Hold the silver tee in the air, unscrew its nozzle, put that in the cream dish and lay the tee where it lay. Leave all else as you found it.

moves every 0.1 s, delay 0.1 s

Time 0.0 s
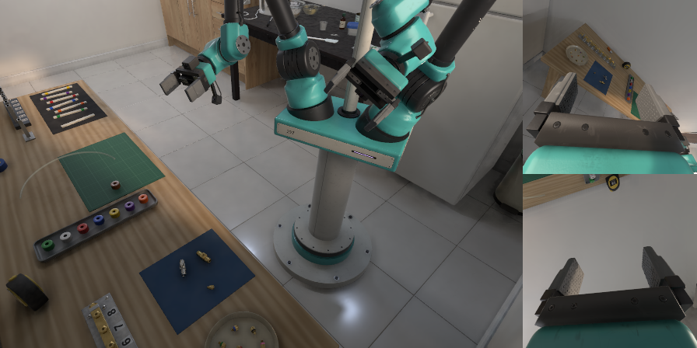C542 R438600447443524422578488439094 L538573379431531434429451551094

hold
R500500499
R499500497501499501500
R499501493502498502500
R498502488504497502500
R498503482506495503500
R497504477507493504500
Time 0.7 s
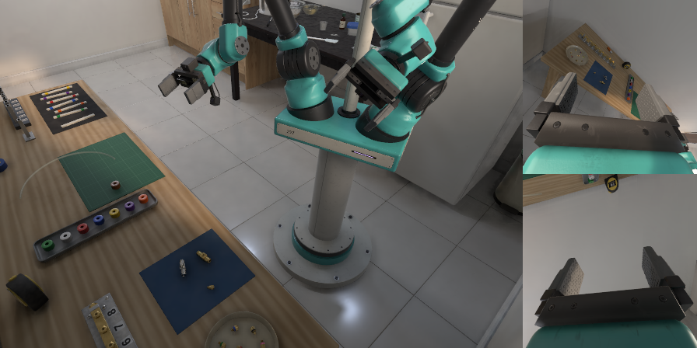C542 R438601442445526421581493442094 L538573379431531434429451551094

R497505473508492506500
R497506469509491507500
R497506466510489508500
R497507463511488509500
R497509459512486510500
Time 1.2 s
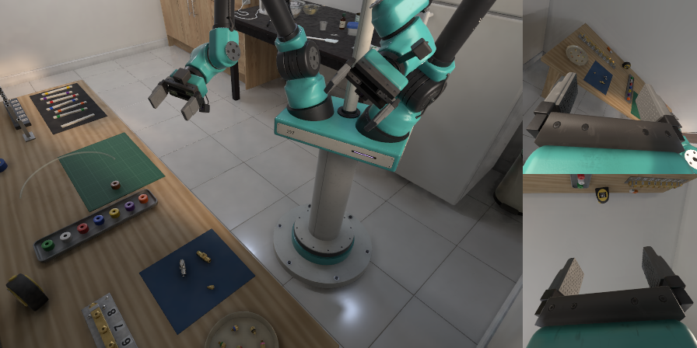C542 R436604425456534417590513458094 L538573379431531434429451551094

R498510457513485511500
R499510456514483512500
R500511454514482514500
R500513454514481515500
R501514454514479515500
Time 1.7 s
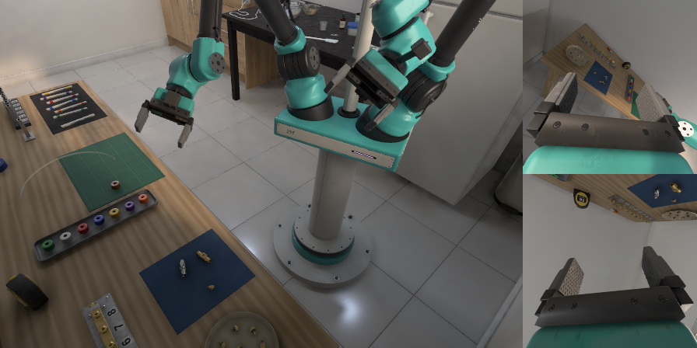C542 R435610401472548417591542494094 L538573379431531434429451551094

R502515455514478516500
R503516456515477517500
R503517457515476517500
R504517459514475517500
R505518462514474518500
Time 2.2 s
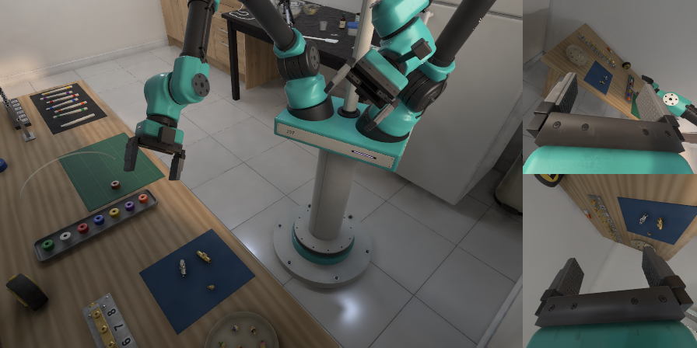C542 R436619376490565425565561545094 L538573379431531434429451551094

R505518465513474517500
R505519468513473516500
R505519471513473516500
R506519474512473516500
R506518478512474514500
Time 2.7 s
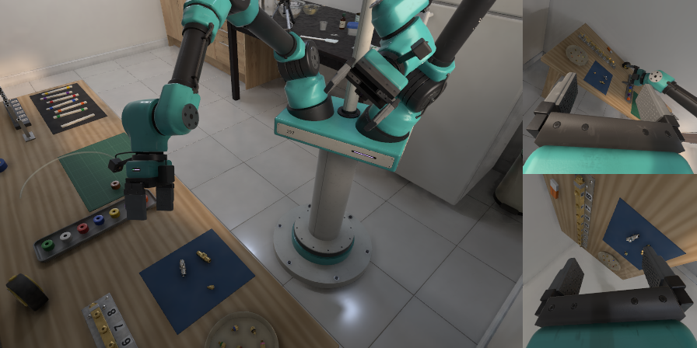C542 R439629358502582442512557581094 L538573379431531434429451550094

R505518481512474513500
R506517483512475512500
R507516487512476511500
R507515490511477510500
R505514492511478508500
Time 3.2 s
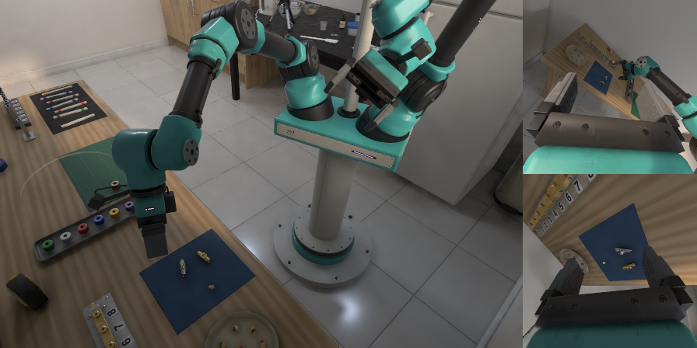C542 R442639349504594465459534585094 L538573379431531434429451551094

R506512494510479507500
R506511496510480506500
R506509498509482505500
R506509499509484504500
R506507500508486503500
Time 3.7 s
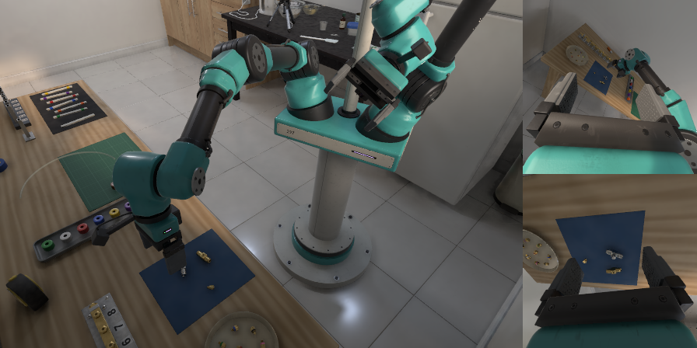C542 R445645347503599484427513567094 L538573379431531434429451551094

R505507501507487503500
R504505502506489502500
R504505502506491501500
R503503502504493501500
R503503501503495501500
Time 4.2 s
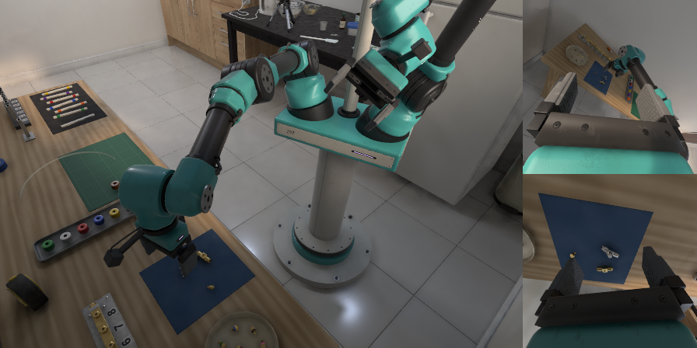C542 R448648348501600497414502550094 L538573379431531434429451551094

R502501501502496501500
hold
hold
hold
hold
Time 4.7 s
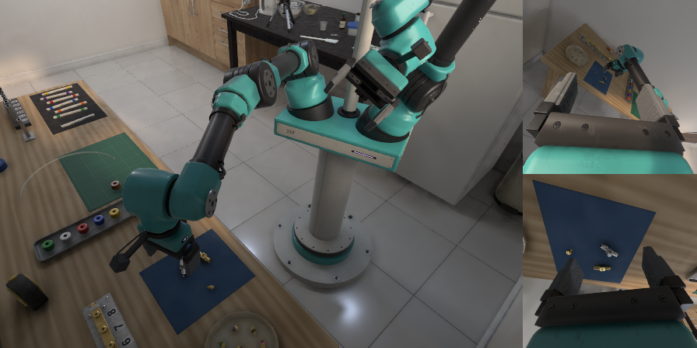C542 R449648348500600500411500546094 L538573379431531434429451551094

R502508503501501500460
R505516506501501500460
R505519506500501500460
R503516504499501500460
R502515502500500500460
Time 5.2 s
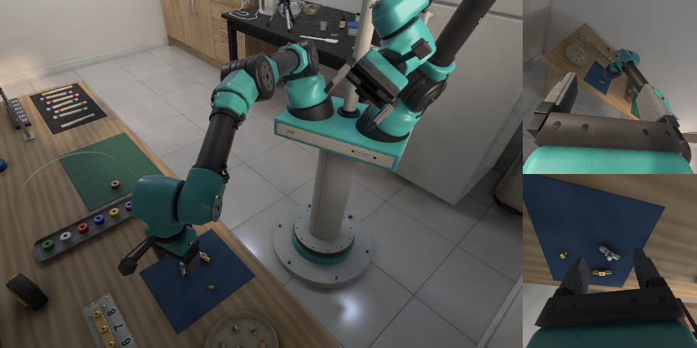C542 R450656350500600500412500548061 L538573379431531434429451551094

R501511500500500500462
R500507500
hold
hold
R500500500500500500475
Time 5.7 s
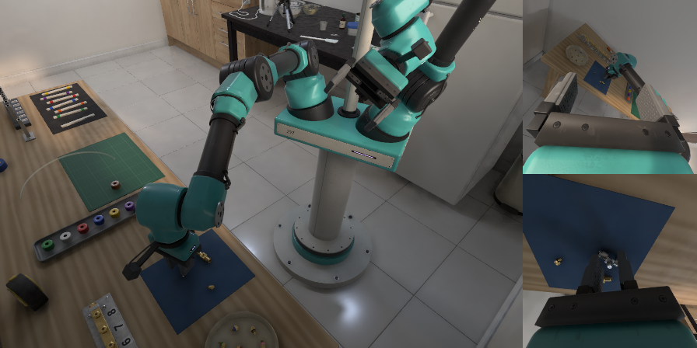C542 R450659351500600500412500548023 L538573379431531434429451551094

hold
hold
hold
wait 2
R500491499 L498501499495503496500
R501481500500504498500 L497503498489506490500
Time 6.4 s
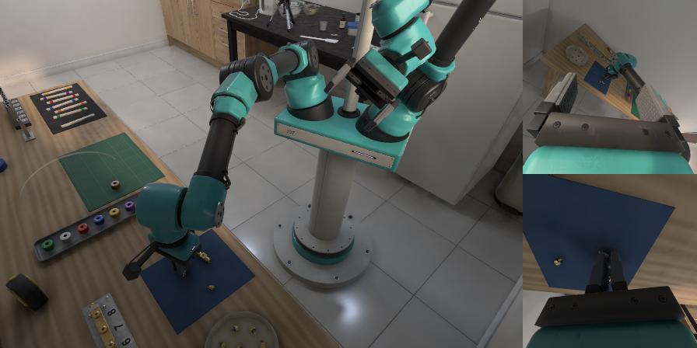C542 R450659351500600500412500548008 L538573379431531434429452551094

R504474501498516493500 L495505496481510484500
R507472501497529487500 L492507494474514478500
R509475501499537482500 L490508493469516475500
R510478502500542479500 L490508493465518473500
R510481502503543477500 L489509493464519473500
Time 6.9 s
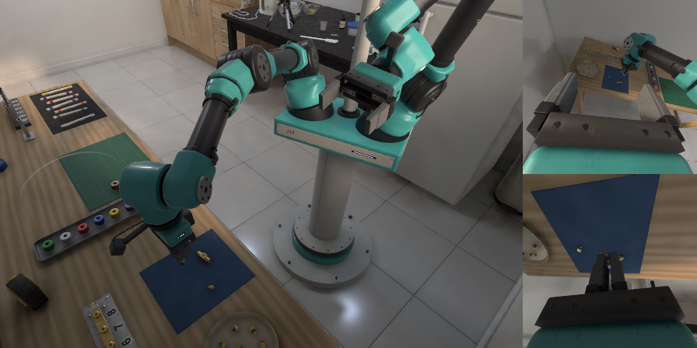C542 R454645351520598493445517582008 L534577376427528438437509578094

R509482502505542475500 L489509493464519474500
R510484502508540474500 L489510492463518475500
R510483502511539473500 L489509493462518476500
R510485502514537471500 L488510493462518476500
R509485502515535470500 L489510492462518477500
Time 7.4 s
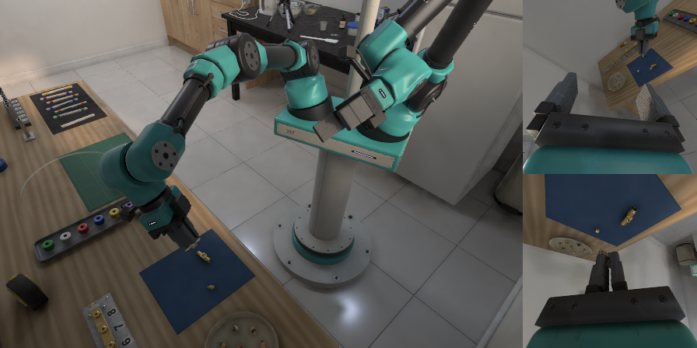C542 R459635352552582477527510596008 L527582372419524447487582556094

R509486502518533469500 L488511492461519479500
R509487502520530467500 L488511492460519480500
R509488502522528466500 L488511492460518481500
R508487502524526466500 L488511492459518483500
R508488502525523465500 L487511491457518484500
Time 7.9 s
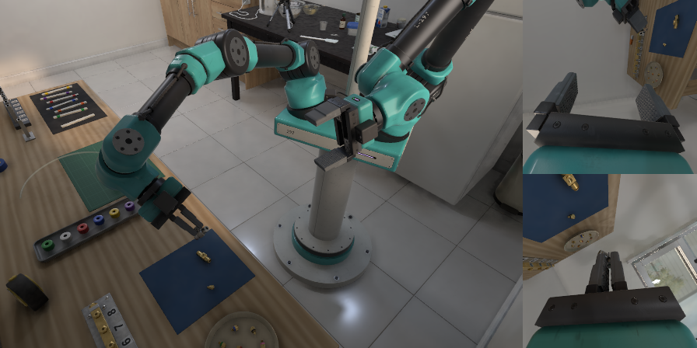C542 R465628353577553463563450559008 L521588368411521459531593480094

R507489502526520464500 L487512491457517486500
R507489502527517463500 L487512491457516487500
R506490502527514463500 L487512491456516488500
R505491502526511465500 L487512491455516490500
R505493502523508470500 L486512491455516492500
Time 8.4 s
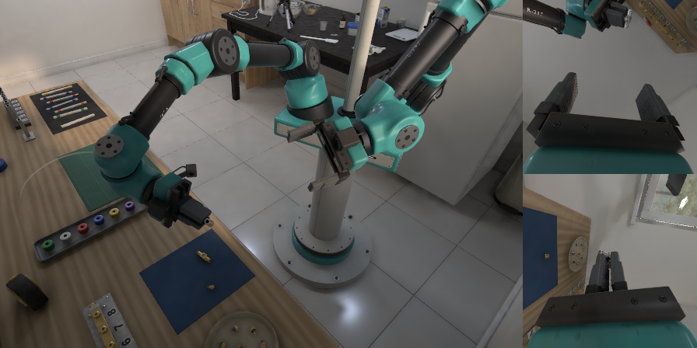C542 R469622353587516453520402504008 L513594363405516473531534411094

R503495502516505477500 L486513490455515493500
R502496501510502485500 L486513490454514495500
R501499500505501493500 L487513490453513496500
R500500500502500498500 L487512490453513497500
L486512490453513499500
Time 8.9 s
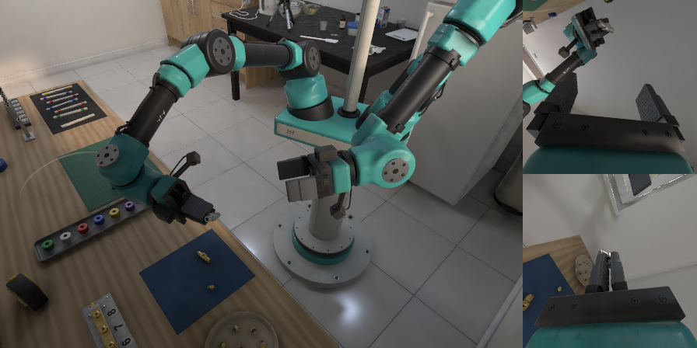C542 R470619354586500449489402481008 L505601357401510489505448415094

L486513490453512501500
L487513490452511503500
L487512491453510504500
L486513490453509505500
L486513490453509507500
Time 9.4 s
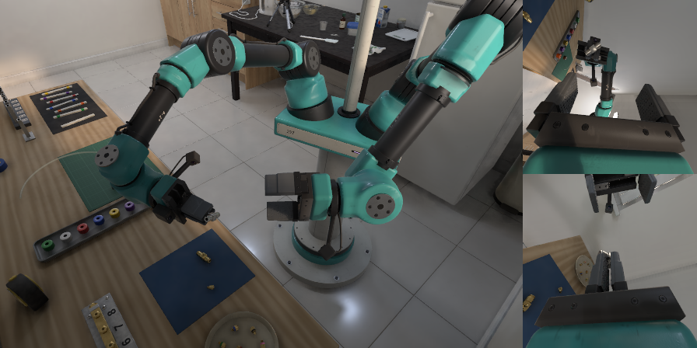C542 R470619354586500450489403481008 L497608352400503505497401489094

L486513490452509509500
L487513490452508510500
L487513490454507511500
L487512491454507512468
L486511494453507514500
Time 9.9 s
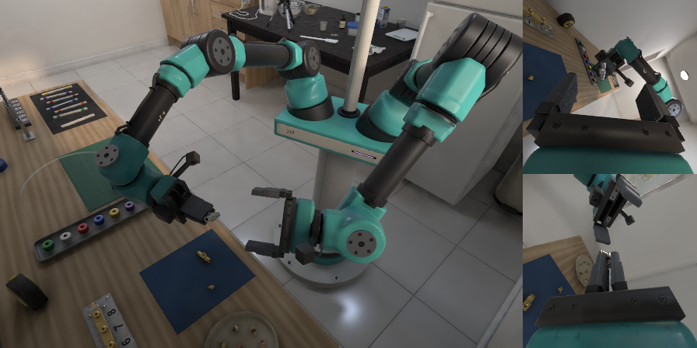C542 R470619354586500450489402481008 L490615346402496521518432571093

L486509498454508515500
L485507502455509515500
L485505504456509515500
L485503507460509514500
L487502508465509513500
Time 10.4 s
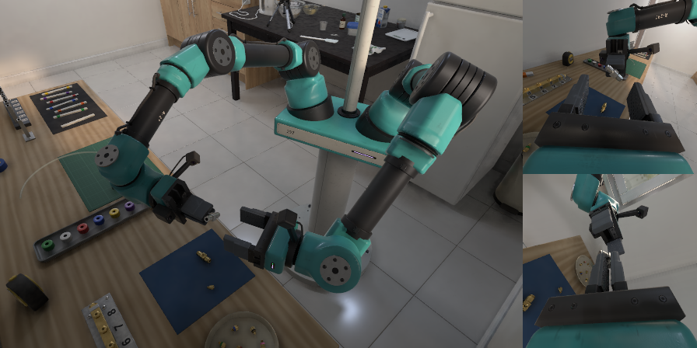C542 R470619354586500450489402481008 L481619347409496541540516590062

L490501507474508510500
L494501504483505507500
L497500502492502504500
L499500501498501501500
hold
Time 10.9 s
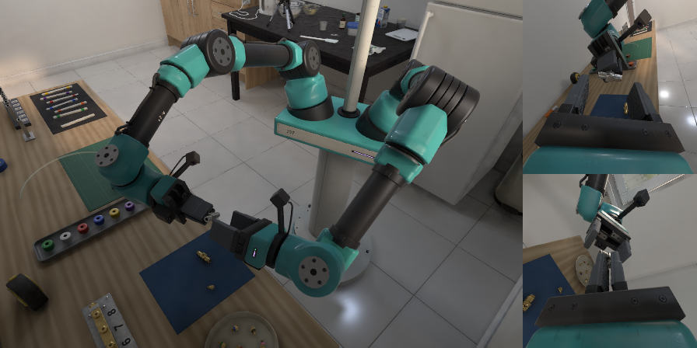C542 R470619354586500450489402481008 L478619350414500551543552574062

hold
L496498503501500500491
L492497505
L489498506
L490499506500499499500
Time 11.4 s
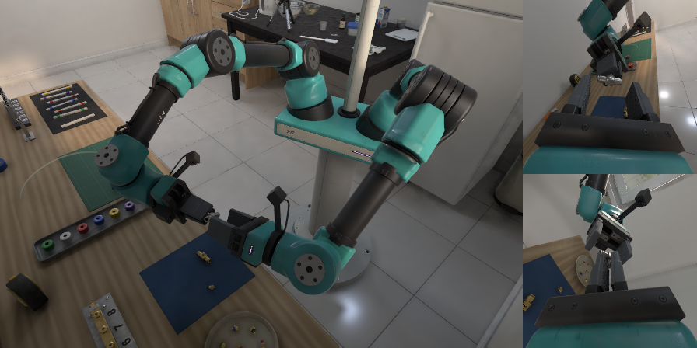C542 R470619354586500450489402481008 L475619351414500551544551574053

L491500506
L492500505500500500500
L495500503
hold
hold
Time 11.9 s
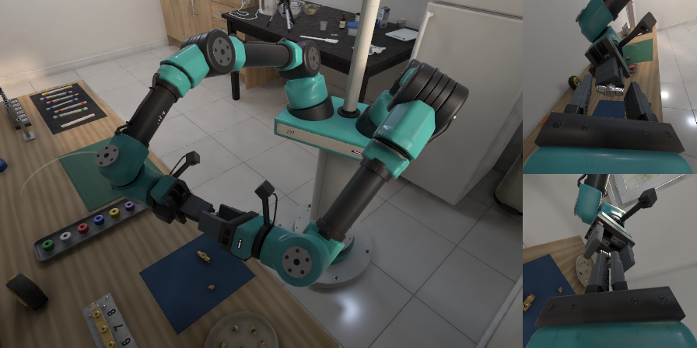C542 R470619354586500450489402481008 L471618354414500551544551574053

L500501500500500500460
L500500500500500500460
L500500500500500500460
L500500500500500500460
L500500499500500500490
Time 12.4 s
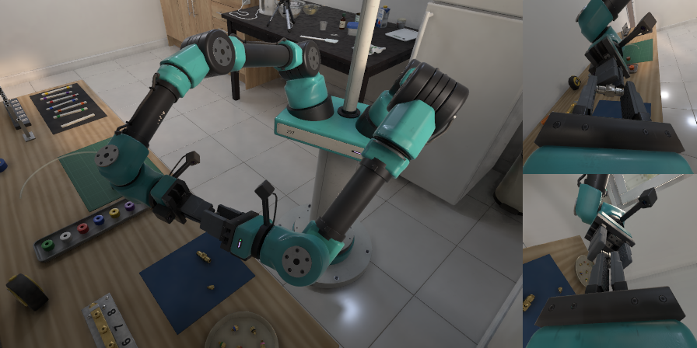C542 R470619354586500450489402481008 L471618354414500551543551574039

L500500499500500500490
L500500500500500500490
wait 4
R500500500489500506500 L500500500511500494500
R500500500477500513500 L500500500523500487500
R500500500467500519500 L500500500532500481500
R500500500459500523500 L500500500539500477500
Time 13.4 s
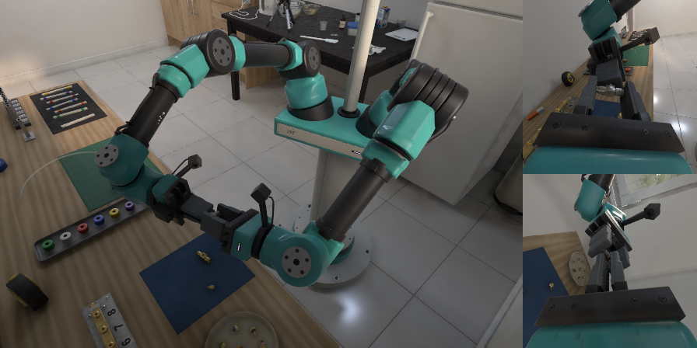C542 R470619354586500449503400504008 L471618354414500551549527583039

R500500500456500524500 L500500500543499475500
R500500500456500524500 L500500500543499475500
R500500501456500525500 L500500500543500475500
R500500500456500525500 L500500500543500474500
R500500500456500525500 L500500499543500474500
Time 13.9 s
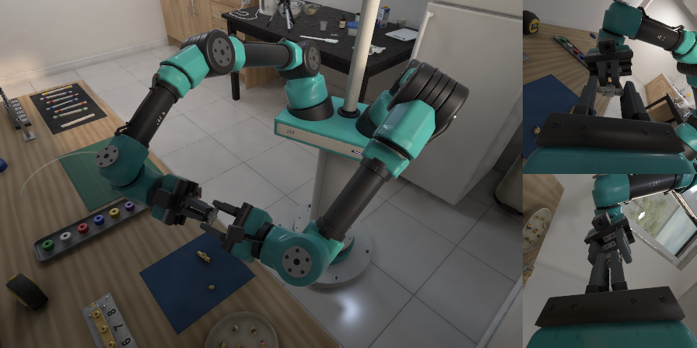C542 R470619354586499449542446573008 L471618354414500551540438567039

R500500500456500525500 L500500500543500475500
R500500500456500525500 L500500500543499475500
R500500500455499525500 L500500500543500475500
R500500500456499525500 L500500500543500475500
R500500500456500525500 L500500500544500474500
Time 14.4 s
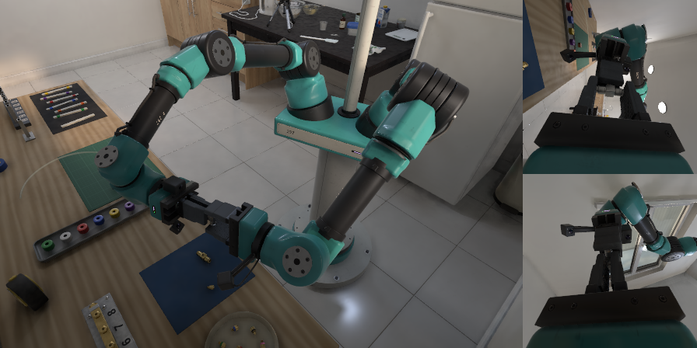C542 R470620354587499450546539580008 L471619353414500551497400495039

R500500501456500525500 L500499500543500475500
R500500501456500525500 L500500500543500475500
R500500500455499525500 L500500500543500475500
R500500500456499525500 L500500500543500475500
R500501500456500525500 L500500500543500475500
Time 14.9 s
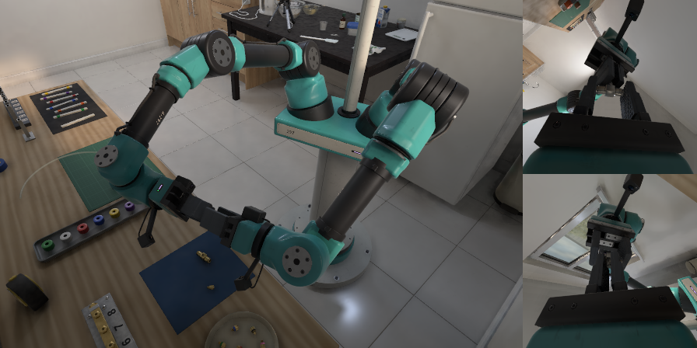C542 R470619354587499451510598517008 L471619354414500550457447427039

R500500500455500525500 L500499500544500475500
R500500500456500525500 L500500500543500475500
R500501500456500525500 L500500500543500475500
R500500500456500525500 L500499500544500475500
R500500500456500525500 L499499500544500475500
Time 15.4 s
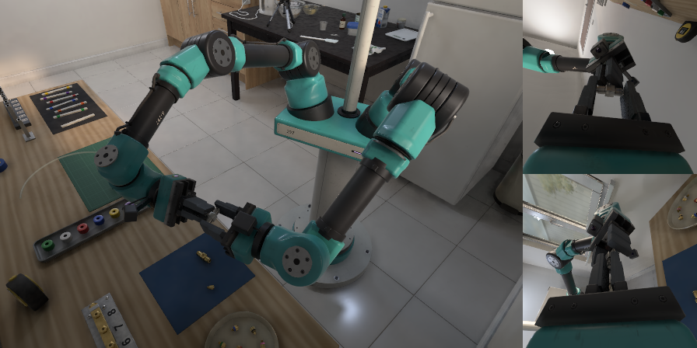C542 R470620354587500450465572440008 L471619354414500550454539420039

R500500500455500525500 L499499500543500475500
R500501500456499525500 L500500500543500476500
R501501500456499525500 L500500500544500475500
R501500501455500525500 L500500500544500475500
R500500501456500524500 L499499500543500476500
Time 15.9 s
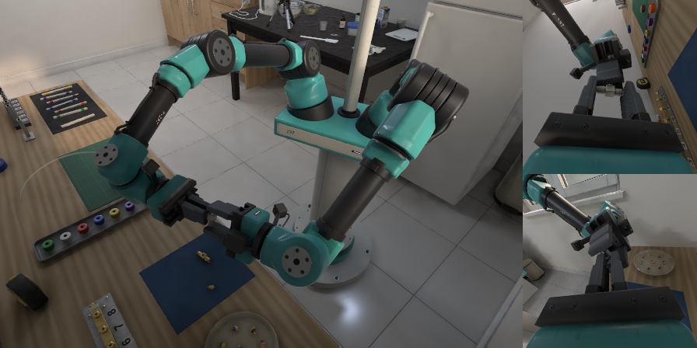C542 R470619354587501450451483415008 L471619354414500551490598482039

R500500500458500524500 L499500499541499476500
R501501500462500521500 L500500499537499478500
R501500500470499517500 L500500499529500483500
R500501500481499511500 L499500499519500489500
R501500501489500506510 L500500500511499494500
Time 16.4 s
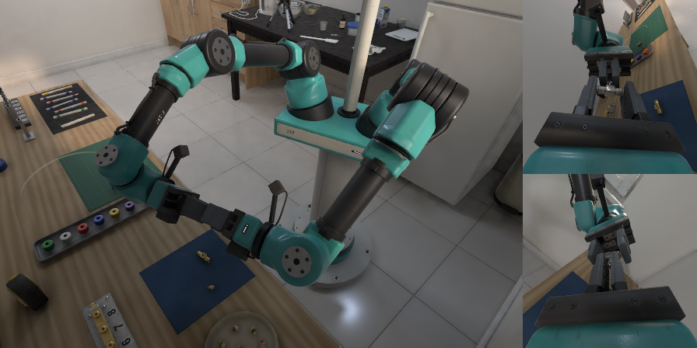C542 R469619354586501450472418450008 L471619353414500551527585545039

R501500501495500502508 L500500500
hold
hold
R500500500505500497500 L500500500495500503500
R500500500516500492500 L500500500485500509500
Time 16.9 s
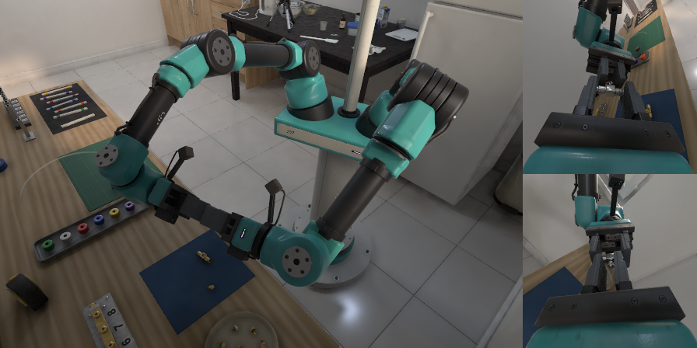C542 R470619354586500450474414455016 L471619353414500550529581550039

R500500500527500486500 L500500500474500515500
R500500500536500480500 L500500500464500521500
R500500500542500476500 L500500500458501524500
R500500500544500475500 L500500500456501525500
R499500500544500475500 L500500500456500526500
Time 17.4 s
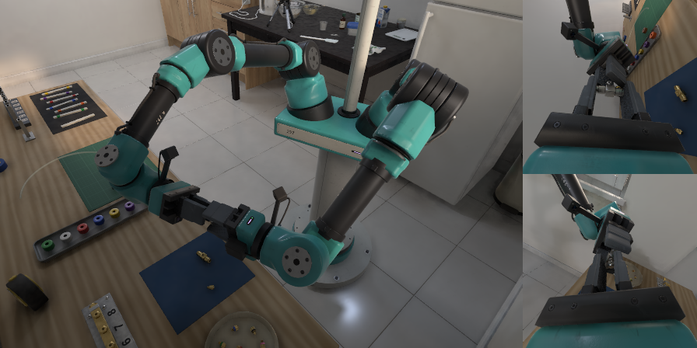C542 R470619354587500450453469418016 L471618353414500551495600492039

R499500500544500475500 L500500500457500526500
R500500500544500475500 L500500500457500525500
R500500500545500475500 L500500500456500525500
R500500500544500475500 L500500500456500525500
R500499500544500475500 L500500500455500526500
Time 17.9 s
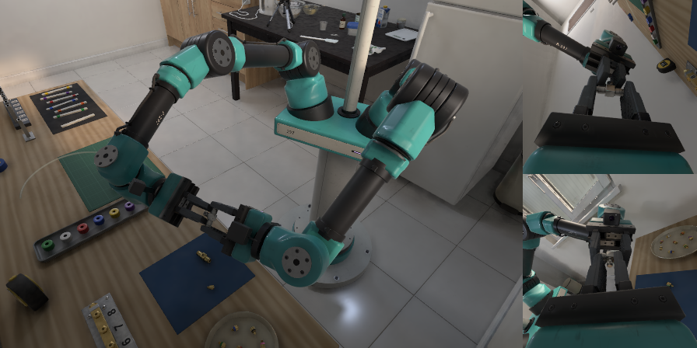C542 R469620354587500450460561431016 L471619353414500551456549425039

R500500500545500475500 L500500500456500526500
R500500500544500475500 L500500500456500526500
R500500500544500475500 L500500500456500525500
R500500500544500475500 L500500500456500525500
R500500500544500476500 L500500500456501525500
